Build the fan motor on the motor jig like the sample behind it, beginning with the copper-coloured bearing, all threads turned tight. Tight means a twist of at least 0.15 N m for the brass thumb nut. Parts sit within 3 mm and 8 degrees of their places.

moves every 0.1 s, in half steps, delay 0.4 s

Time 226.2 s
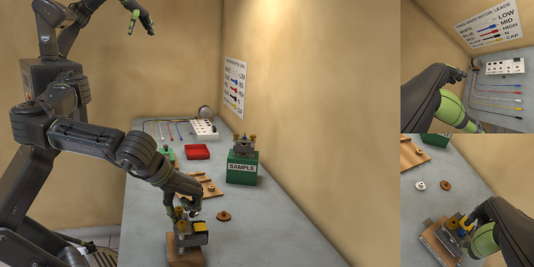C519 R488600409503600502587497548015t515526624i515568625m506544570r490540563l479539558e400550425 L430501615500600500428500430096t515512623i521394624m504394625r487393622l472396602e354485637

R449446552
R462460540
R479476525m500500501
R491488511
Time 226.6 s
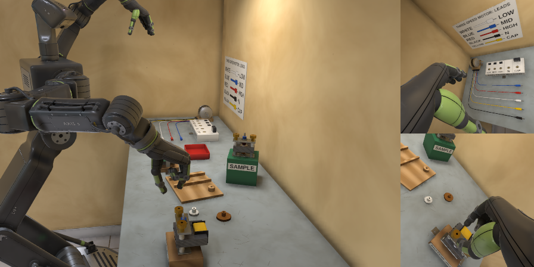C519 R479585418503600501588497548014t515527624i515567625m506544572r490540565l478539560e389544424 L430501615500600500428500430096t515512623i521394624m504394625r487393622l472396602e353485637

R498496504
hold
hold
hold
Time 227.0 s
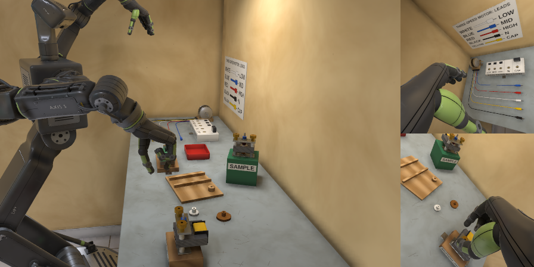C519 R472577425503600501588496548014t515527624i515567625m506544574r490540566l478539560e379541426 L430501615500600500428500430096t515512623i521394624m504394625r487393622l472396602e354485637

hold
hold
R501498503
hold
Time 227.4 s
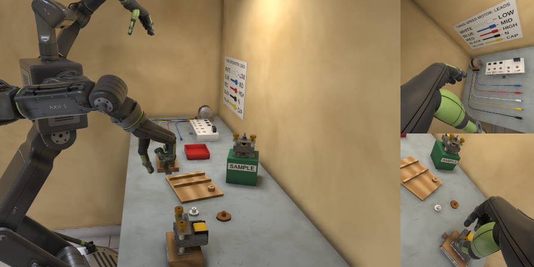C519 R472577424503600502588496548014t515527624i515567625m506544574r490540566l478539560e379541426 L430501615500600500428500430096t515512623i521394624m504394625r487393622l472396602e354485637

hold
hold
hold
hold
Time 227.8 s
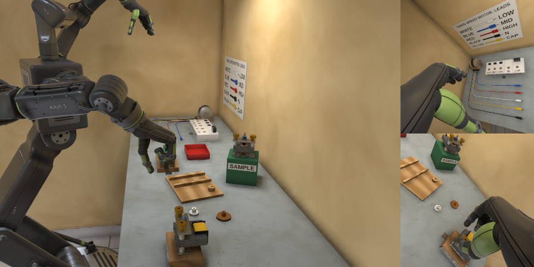C519 R472577425503600502588496548014t515527624i515567625m506544574r490540566l478539560e379541426 L430501615500600500428500430096t515512623i521394624m504394625r487393622l472396602e354485637

done
